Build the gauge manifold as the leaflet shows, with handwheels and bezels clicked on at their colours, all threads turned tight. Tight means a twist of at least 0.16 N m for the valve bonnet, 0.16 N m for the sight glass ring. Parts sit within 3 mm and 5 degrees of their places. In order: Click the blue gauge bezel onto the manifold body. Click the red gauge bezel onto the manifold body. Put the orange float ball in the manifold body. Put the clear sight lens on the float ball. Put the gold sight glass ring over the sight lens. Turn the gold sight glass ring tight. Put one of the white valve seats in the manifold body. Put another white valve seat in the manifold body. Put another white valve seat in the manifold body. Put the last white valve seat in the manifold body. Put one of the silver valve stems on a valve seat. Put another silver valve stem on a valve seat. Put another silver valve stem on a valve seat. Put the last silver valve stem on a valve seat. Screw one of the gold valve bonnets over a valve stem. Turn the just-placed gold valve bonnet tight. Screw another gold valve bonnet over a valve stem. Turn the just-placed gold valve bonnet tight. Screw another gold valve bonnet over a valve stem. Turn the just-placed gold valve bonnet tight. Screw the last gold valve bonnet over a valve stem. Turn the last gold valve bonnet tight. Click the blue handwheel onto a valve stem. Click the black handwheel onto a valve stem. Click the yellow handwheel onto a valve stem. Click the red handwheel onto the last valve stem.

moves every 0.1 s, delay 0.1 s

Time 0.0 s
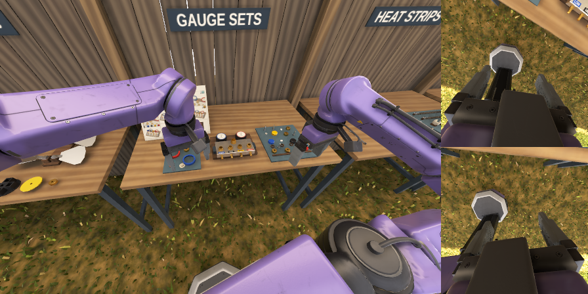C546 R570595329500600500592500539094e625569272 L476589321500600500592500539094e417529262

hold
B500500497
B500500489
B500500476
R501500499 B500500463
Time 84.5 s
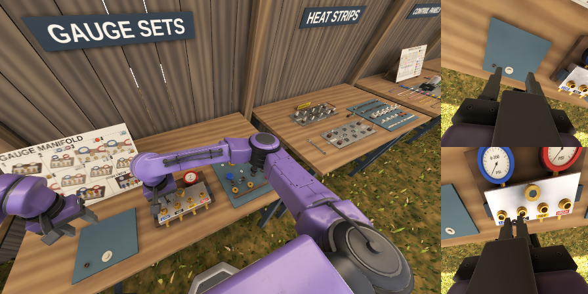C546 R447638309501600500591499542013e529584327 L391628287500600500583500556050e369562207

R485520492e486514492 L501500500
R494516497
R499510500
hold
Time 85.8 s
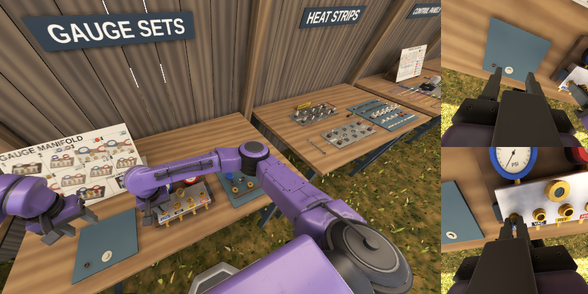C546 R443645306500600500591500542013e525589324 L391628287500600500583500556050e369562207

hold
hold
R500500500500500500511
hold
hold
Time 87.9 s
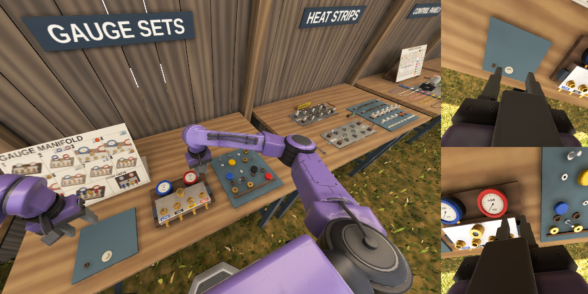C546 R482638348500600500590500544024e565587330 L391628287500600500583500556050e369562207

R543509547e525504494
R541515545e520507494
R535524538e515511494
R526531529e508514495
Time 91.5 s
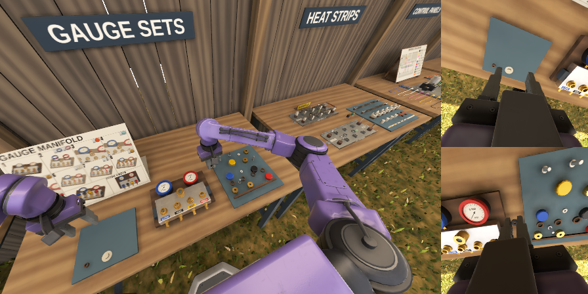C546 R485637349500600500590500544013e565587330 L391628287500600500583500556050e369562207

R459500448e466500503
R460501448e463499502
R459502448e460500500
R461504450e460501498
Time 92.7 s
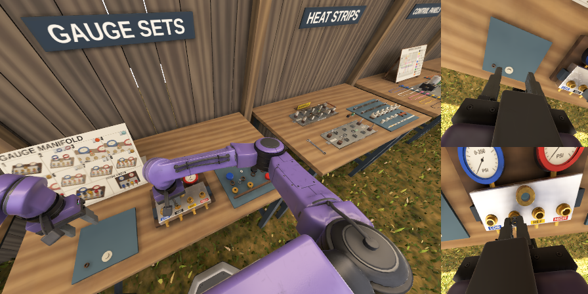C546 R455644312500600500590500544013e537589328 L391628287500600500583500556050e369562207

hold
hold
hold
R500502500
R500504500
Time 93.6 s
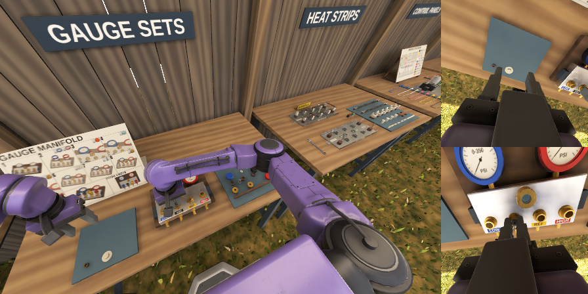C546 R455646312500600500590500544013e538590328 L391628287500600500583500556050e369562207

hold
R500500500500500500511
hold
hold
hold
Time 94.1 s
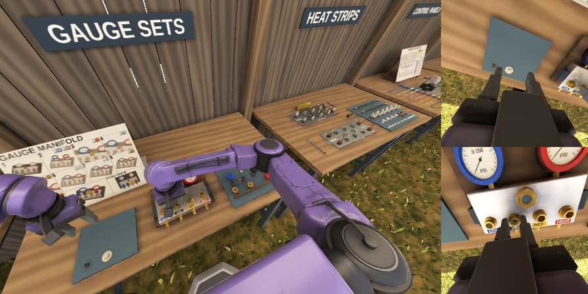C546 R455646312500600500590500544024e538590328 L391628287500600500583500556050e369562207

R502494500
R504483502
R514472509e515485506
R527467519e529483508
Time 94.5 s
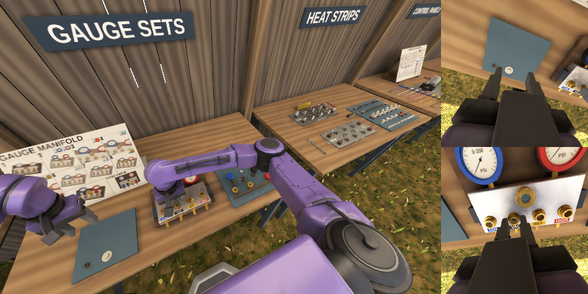C546 R456643312500600500590500544024e539587329 L392628287500600500583500556050e369562207

R542471529e545486508
R551478535e552490505
R556487538e557494501
R557493539e558497497
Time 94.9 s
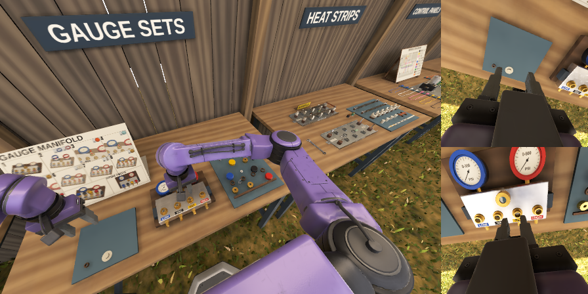C546 R470633322499600500590500544024e556583331 L391628287500600500583500556050e369561207

R557498539e556498493
R557499539e554501489
R557500540e551500486
R558501539e549501483
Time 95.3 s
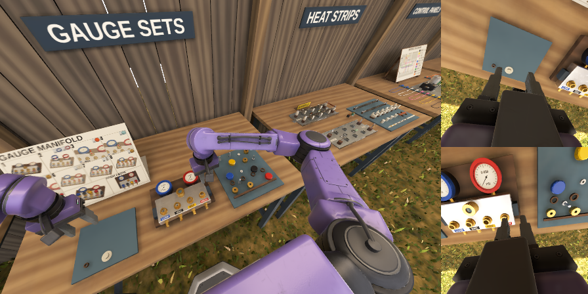C546 R490632335499600500590501544024e576583328 L392627287500600500583500556050e369562207

R557503539e543501482
R556507538e541503480
R554514538
R551523536
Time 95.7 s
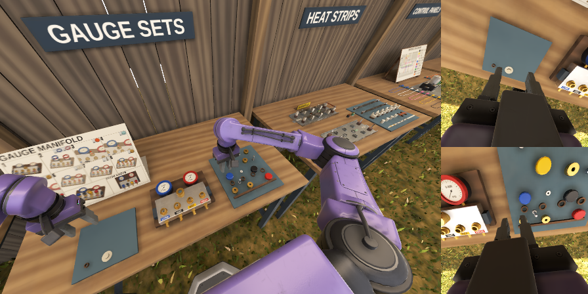C546 R510633349500600500590501544024e590584321 L391628287500600500583500556050e368562207

R544534530
R534542523
R523543515e509513491
R513539509e503513495
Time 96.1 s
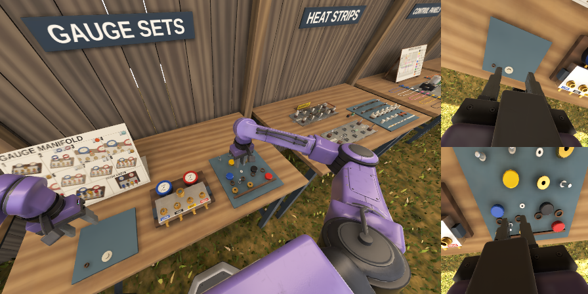C546 R524645359500600499590500544024e597587316 L391628287500600500583500556050e368562207

R505529504e501510497
R501518501e499506499
R499509500
R500505499
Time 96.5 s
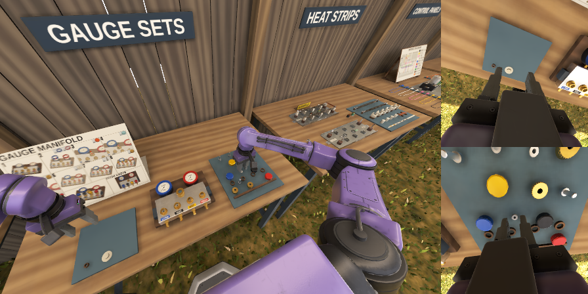C546 R527655360500600500590500544024e597590315 L391628287500600500583500556050e369562207

hold
R500501500
hold
hold
hold
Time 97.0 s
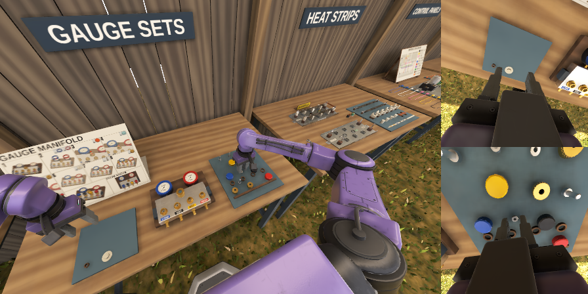C546 R527656361500600500590500544024e596590315 L391628287500600500583500556050e369562207

R500507500
R501512500
R501513499
R501507500
R500503500
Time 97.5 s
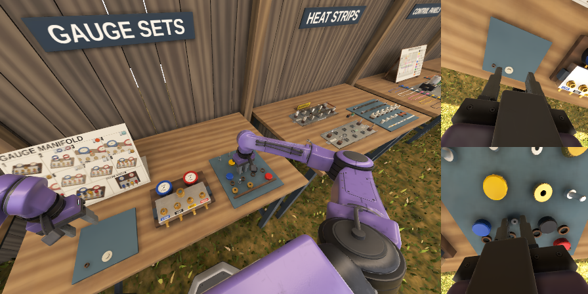C546 R527660360500600500590500544024e596591315 L391628287500600500583500556050e369562207

hold
hold
hold
R500500500500500500486
hold
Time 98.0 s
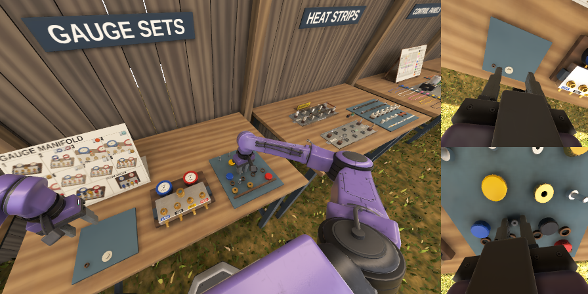C546 R527660361500600500590500544024e596591315 L391628287500600500583500556050e369562207

hold
hold
R500498499
R499489499500500500496
R497477498
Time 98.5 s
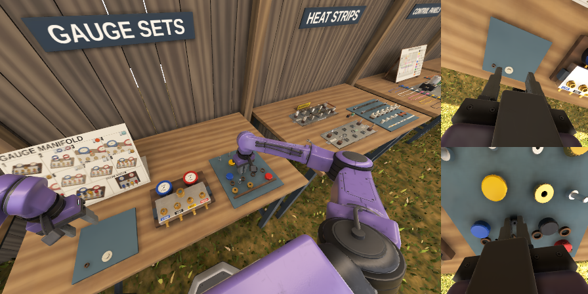C546 R527660360500600500590500544013e596591315 L391628287500600500583500556050e369562207

R490462493e501491502
R482454487
R470456478
R461464471
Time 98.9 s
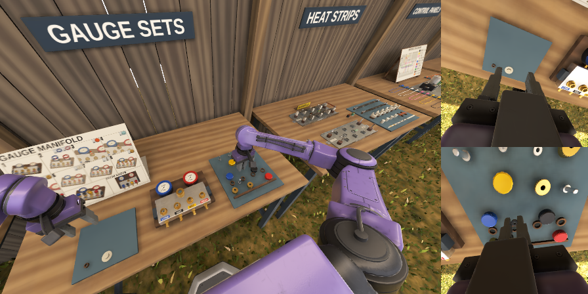C546 R523647358500600500590500544013e595587317 L391627287500600500583500556050e368562207

R454476466e476498516
R451484464e471501517
R449492462e465503518
R448496462e461501518
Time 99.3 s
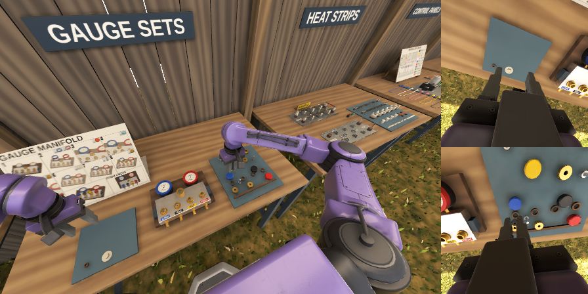C546 R507638346500600500590500544013e586586323 L391628287500600500583500556050e369562207

R448499461e457501517
R448500462e454501515
R448501462e452503512
R449503462e450504509
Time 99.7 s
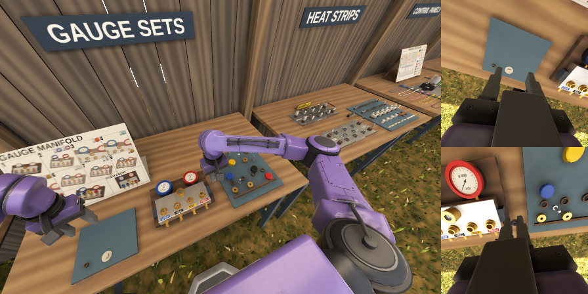C546 R489637333501600500590499544013e570586329 L391627287500600500583500556050e369561207

R452505465e452503506
R458508468e456504503
R467511476e466507500
R477513483
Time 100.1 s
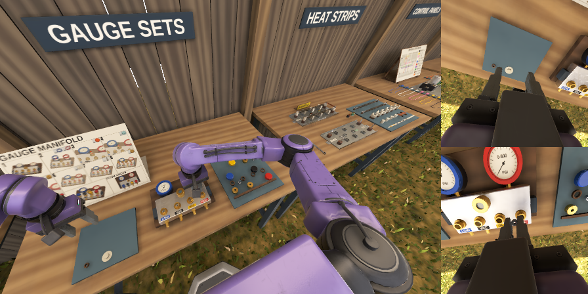C546 R472640321501600500590499544013e554588331 L392628287500600500583500556050e369562207

R488512491
R496510496
R499506499
R500503500
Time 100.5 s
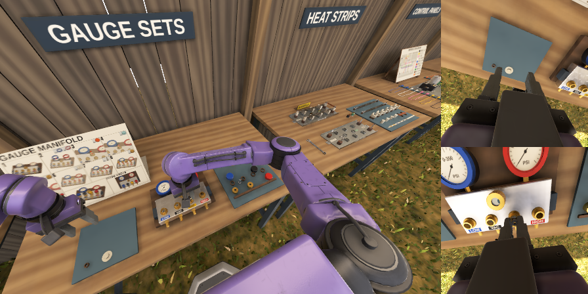C546 R467644317500600500590500544013e550590330 L391628287500600500583500556050e369562207

R500501500
hold
hold
R500502500
R500503501
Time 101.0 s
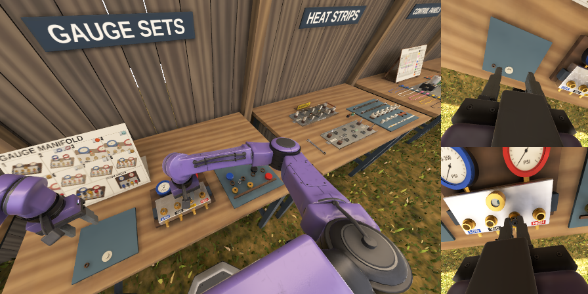C546 R467644317500600500590500544013e551590330 L391628287500600500583500556050e369562207

R500505501
R500504500
hold
R501502500
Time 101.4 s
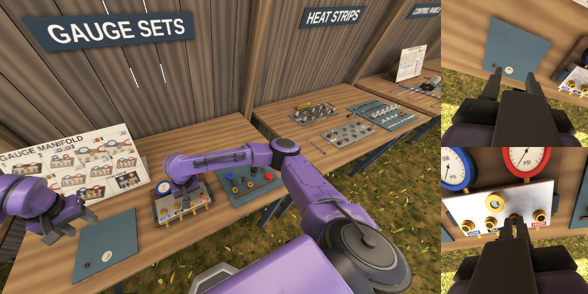C546 R467645318500600500590500544013e550591330 L391628287500600500583500556050e369562207

hold
hold
hold
R500502500500500500511
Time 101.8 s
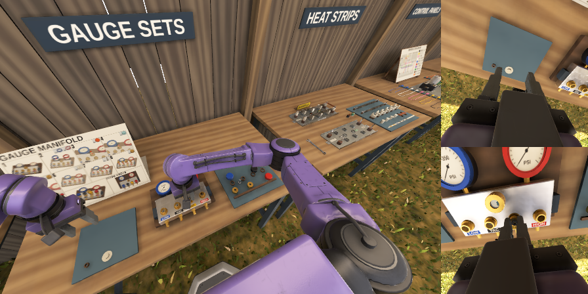C546 R467646318500600500590500544013e551591330 L391628287500600500583500556050e369562207

hold
hold
hold
R502494501
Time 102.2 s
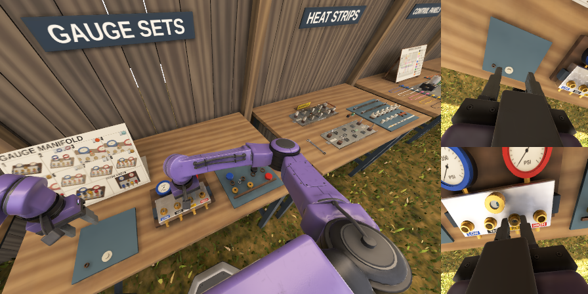C546 R467646318500600500590500544024e551591330 L391628287500600500583500556050e369562207

R504485504e504492502
R511477513e512488503
R521474526500501500500e521488502
R530478538e532489501
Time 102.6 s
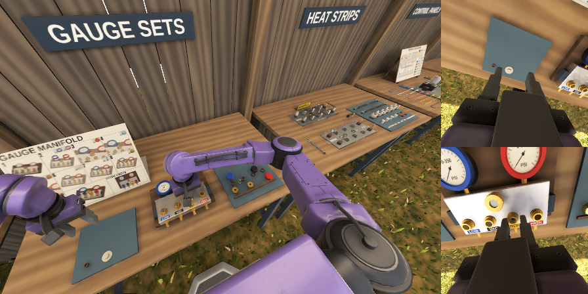C546 R470641320500600500590500544024e554588331 L392627287500600500583500556050e369562207

R537484546e536491499
R539491549e538497496
R540495550e534498495
R539498549e533501493
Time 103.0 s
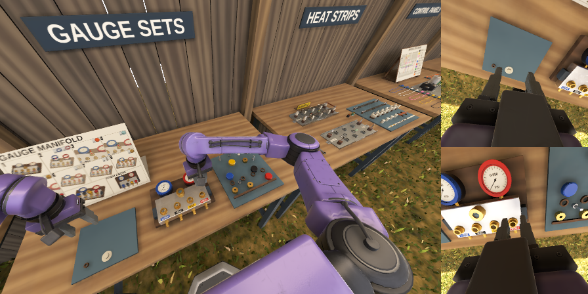C546 R482635336500600500590501544024e567586329 L391627287500600500583500556050e368561207

R539500549e529500493
R539500549501501500500e525500493
R540500549e522500493
R540500549e518500494
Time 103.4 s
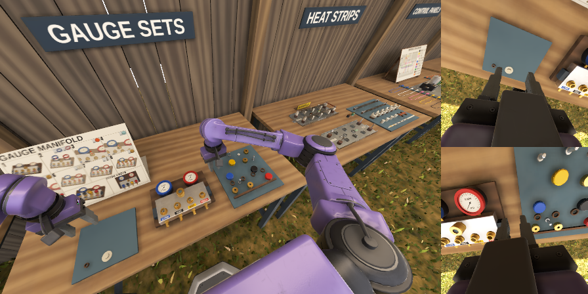C546 R496635353500600500590501543024e577586327 L391628287500600500583500556050e369562207

R540500549e514500495
R539503549e510501496
R539506549500501499500e506503497
R538512548e502505498
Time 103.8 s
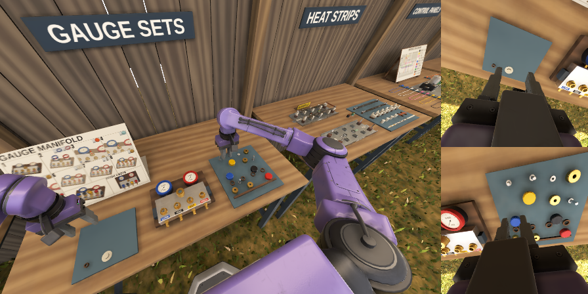C546 R510636370499600500590501543024e581586325 L391628287500600500583500556050e369562207

R537519546e499508499
R532527540
R525535532
R516536521
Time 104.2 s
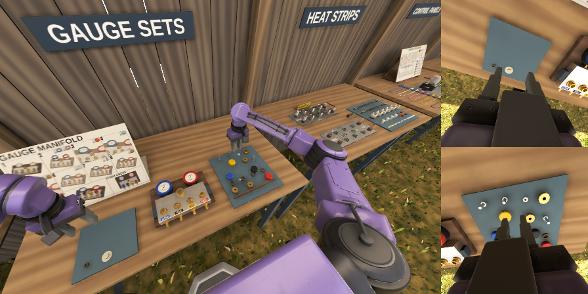C546 R523642386500600499591500542024e580589325 L391627287500600500583500556050e369562207

R508534511
R503526505
R500518501
R500509500e499507498
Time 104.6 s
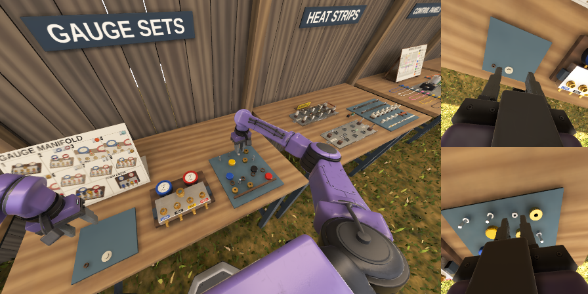C546 R526654390500600499591500542024e578592325 L391627287500600500583500556050e369562207

R499505500
hold
hold
hold
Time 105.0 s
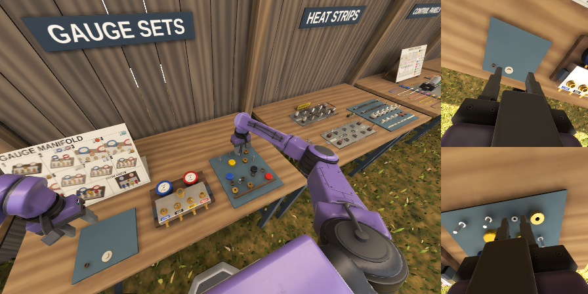C546 R526656390500600500591500542024e578594325 L391628287500600500583500556050e369562207

hold
R500507499
R501513499
R501513499
R501507500
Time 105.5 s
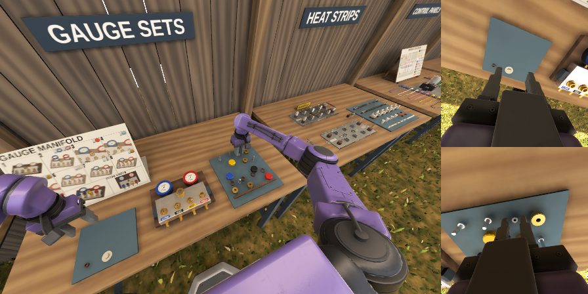C546 R526659390500600500591500542024e578595324 L391628287500600500583500556050e369562207

R500502500
hold
hold
hold
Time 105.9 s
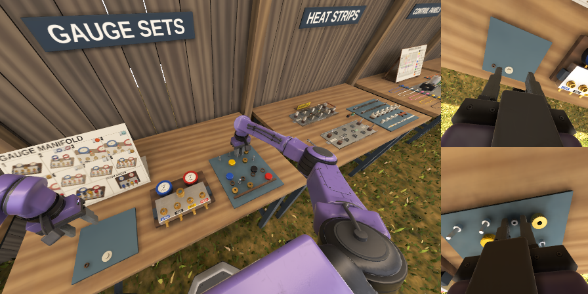C546 R526660390500600500591500542024e578595324 L391628287500600500583500556050e369562207

R500500500500501500486
hold
hold
hold
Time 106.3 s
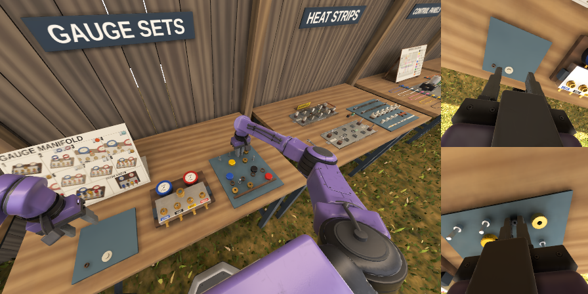C546 R526660390500600500591500541013e578595324 L391628287500600500583500556050e369562207

R499494500500499500496
R499484499
R496470495
R492458487e510485500
R485454477e511486499
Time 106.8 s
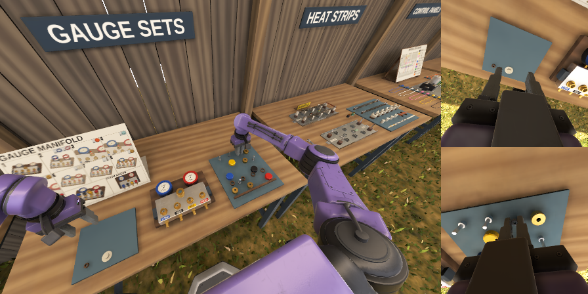C546 R525653389500600500591500542013e580591324 L391628287500600500583500556050e369562207

R478458466e509489499
R472468458
R467478452
R465487450
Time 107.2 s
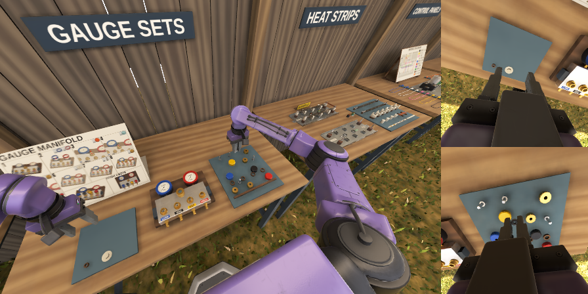C546 R517639377500600501591499542013e583587324 L391627287500600500583500556050e369562207

R465493448e497497502
R464497447e493500503
R464499447e490501504
R464500447e487501505
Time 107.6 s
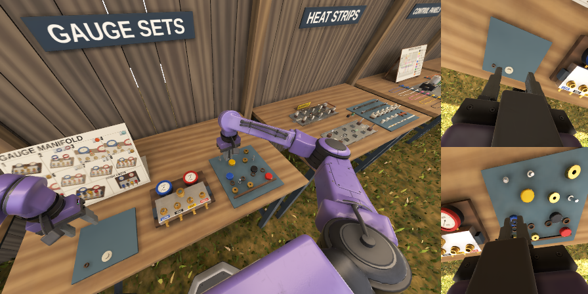C546 R505637360501600501591499542013e581586325 L391627287500600500583500556050e369561207

R464501447e483502506
R464502447e479501507
R465503448e476502507
R466505451e474502507
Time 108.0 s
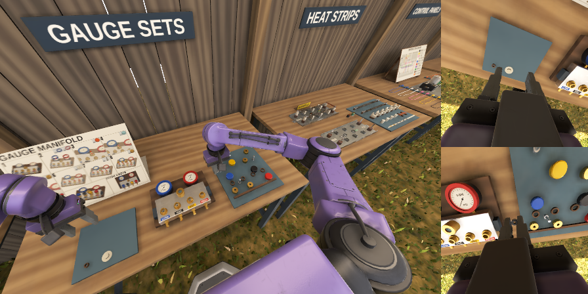C546 R492637341501600500591499542013e574587328 L391628287500600500583500556050e369562207

R469507455e473504506
R474510463e476506504
R482513472
R489514483
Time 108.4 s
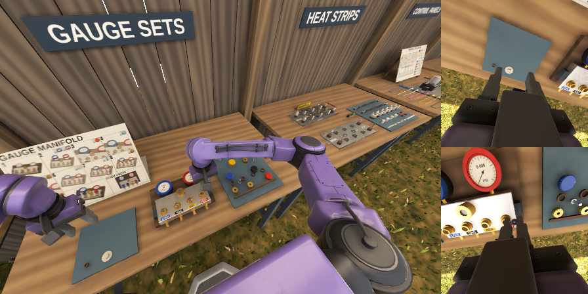C546 R482640326501600500591499542013e565589329 L392628287500600500583500556050e369561207

R495512492
R499508497
R500504500
R500502500
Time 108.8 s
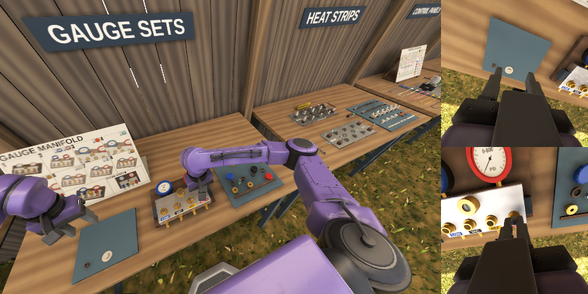C546 R480644323500600500591500542013e563590329 L391628287500600500583500556050e369562207

hold
R500501500
hold
hold
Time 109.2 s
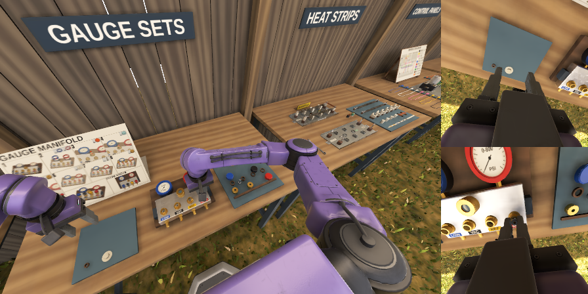C546 R480645323500600500591500542013e563591329 L391628287500600500583500556050e369562207

hold
R500501500
R500502500
R500504500
R500504500
R500503500
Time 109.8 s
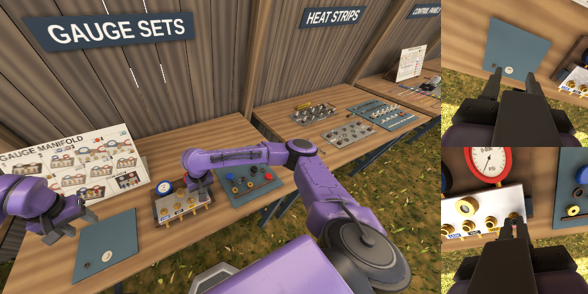C546 R480645323500600500591500542013e563591329 L391628287500600500583500556050e369562207

hold
hold
hold
R500500500500500500510
R500500500500500500509
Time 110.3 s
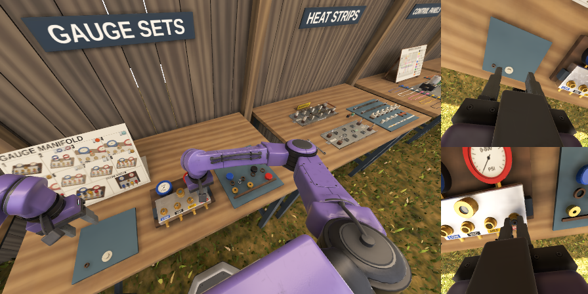C546 R480646323500600500591500542013e563591329 L391628287500600500583500556050e369562207

hold
hold
R504497502
R510492505
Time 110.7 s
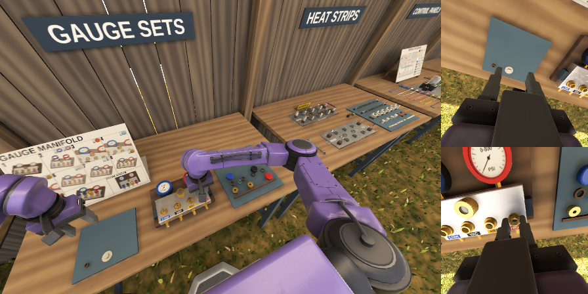C546 R480646323500600500591500542022e563591329 L391628287500600500583500556050e369562207

R523489511e524495497
R537490518e538495493
R548494523e548497488
R554497526500499500500e553496483
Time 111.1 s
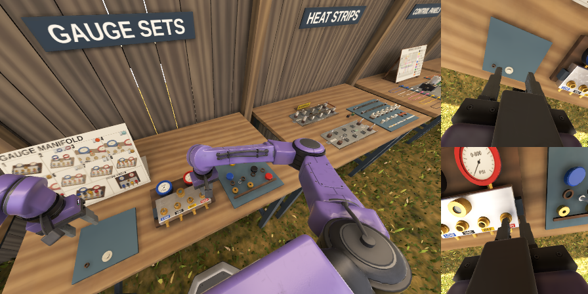C546 R489643327500600500591500542022e575589327 L392628287500600500583500556050e369562207

R556499527e550495480
R556500527e549493477
R553503525500499499500e543493477
R548505524e537492478
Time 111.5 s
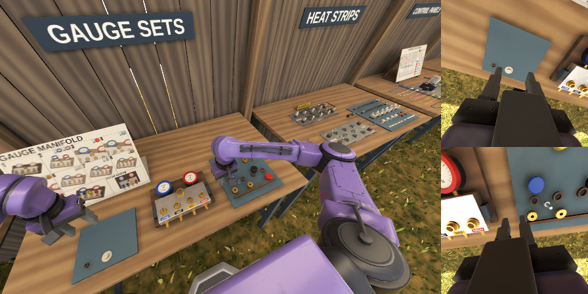C546 R508642337500600500590500543022e592587319 L391628287500600500583500556050e369562207

R540508520e528496481
R530511515500499500500
R519512509
R509511504
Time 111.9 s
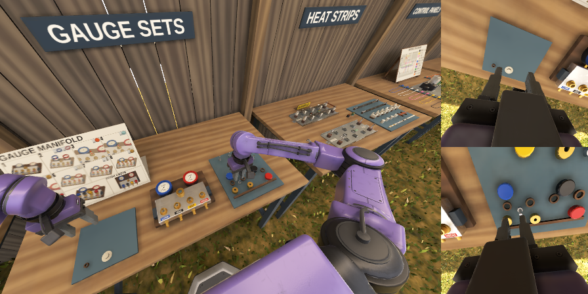C546 R521645343500600500590500544022e600586313 L391627287500600500583500556050e368562207

R503508501
R500505500
hold
R499501500
